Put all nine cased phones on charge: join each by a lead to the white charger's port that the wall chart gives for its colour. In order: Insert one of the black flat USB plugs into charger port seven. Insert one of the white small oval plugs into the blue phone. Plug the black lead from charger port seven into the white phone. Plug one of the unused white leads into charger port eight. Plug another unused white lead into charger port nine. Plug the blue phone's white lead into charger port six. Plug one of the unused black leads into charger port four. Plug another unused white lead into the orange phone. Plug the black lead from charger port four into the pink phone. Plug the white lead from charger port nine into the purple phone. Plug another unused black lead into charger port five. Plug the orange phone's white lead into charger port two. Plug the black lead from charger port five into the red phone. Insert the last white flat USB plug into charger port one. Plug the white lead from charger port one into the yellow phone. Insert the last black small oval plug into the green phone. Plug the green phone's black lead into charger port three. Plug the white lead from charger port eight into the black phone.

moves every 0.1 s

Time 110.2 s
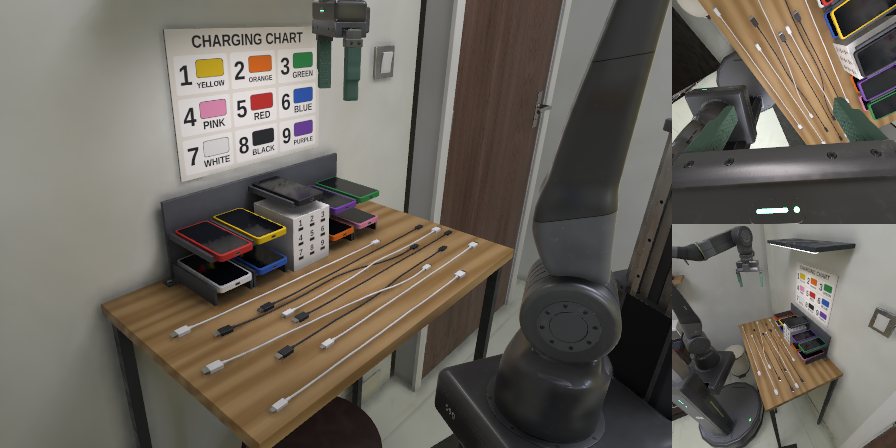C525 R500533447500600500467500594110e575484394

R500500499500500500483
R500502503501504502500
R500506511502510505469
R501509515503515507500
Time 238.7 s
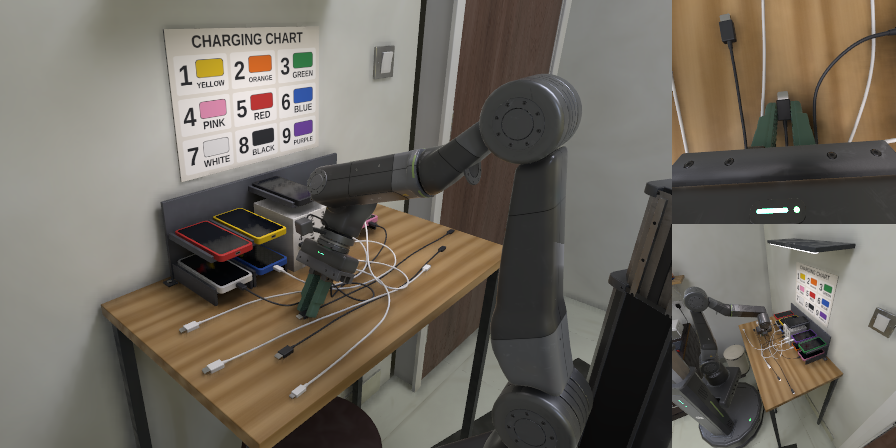C525 R487634445465587465430501572015e561533407

R501488501501506500500
R502477503501513500500
R502475505500517501500
R502479508500518501500
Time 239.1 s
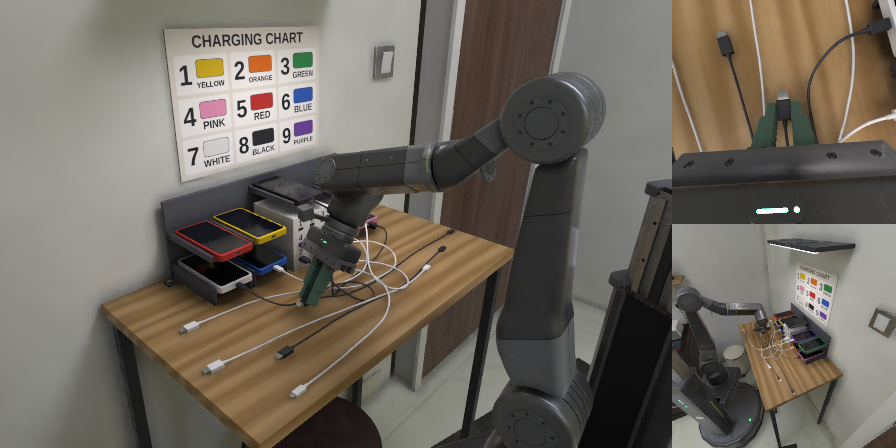C525 R488627446459587472443500582015e567531402

R502483511500519500500
R501484513500519500500
R501487516500519500500
R502488517501519500500
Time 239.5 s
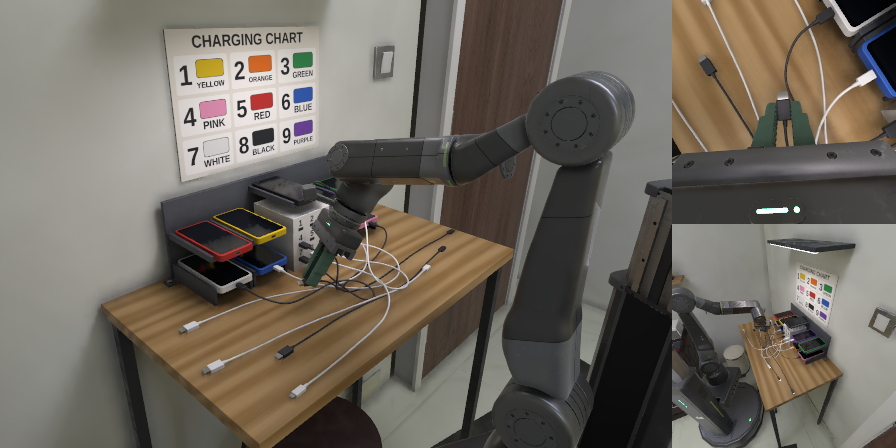C525 R488620452453587484469500595015e572531398

R502490518501519500500
R502491519500519500500
R503492519500519500500
R504492519501519500500
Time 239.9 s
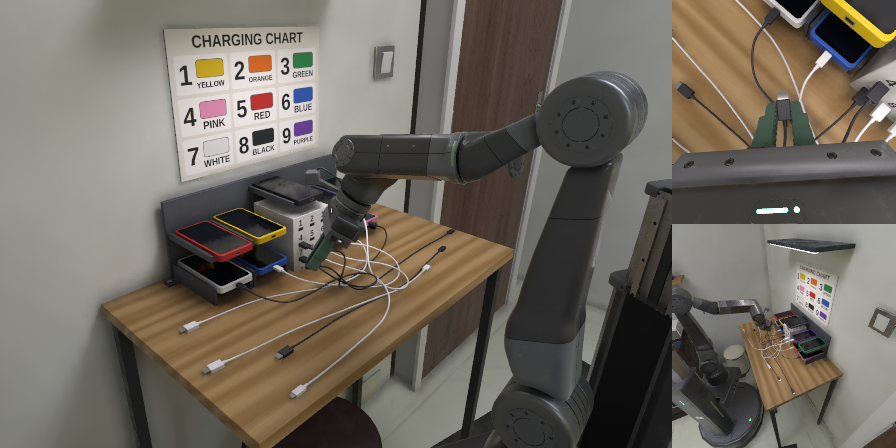C525 R489616461450587498497500600015e575530396

R506493519501519500500
R507494519500519500500
R507494518500519500500
R508494518501519500500
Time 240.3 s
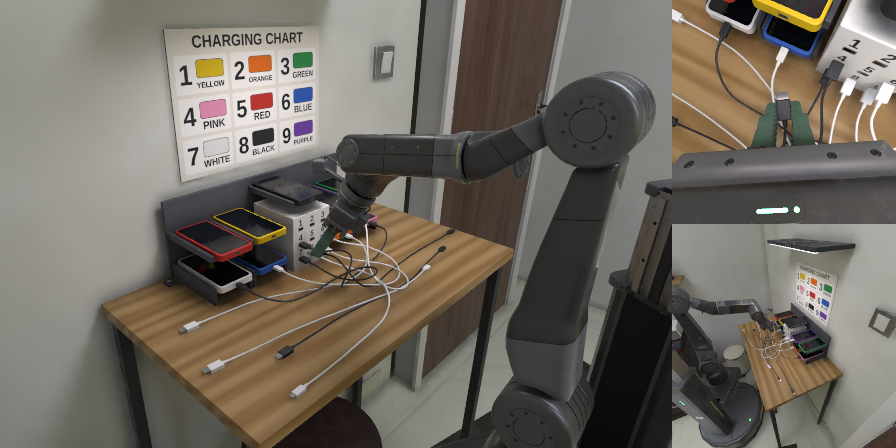C525 R492614469452587513526500597015e576530395

R510496518501519500500
R511497517500519500500
R512498517500519500500
R512500518501519500500
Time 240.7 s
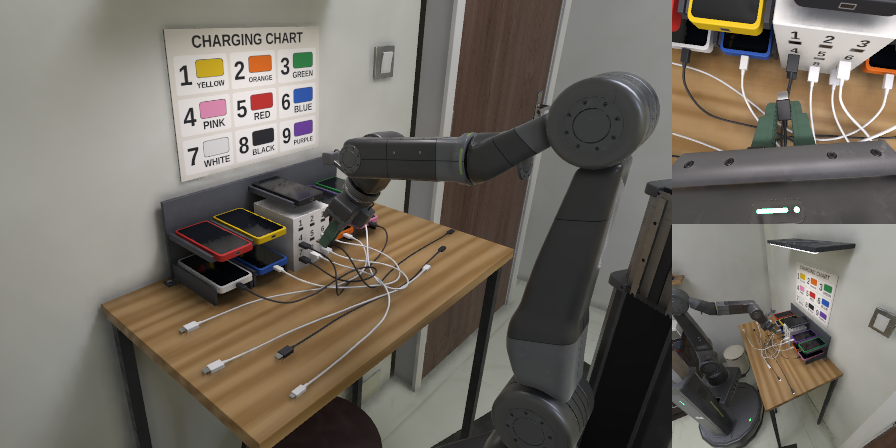C525 R497612477458587526552500585015e577530394

R507506521501516500500
R501512524500512500500
R491516524500507500500
R484516520
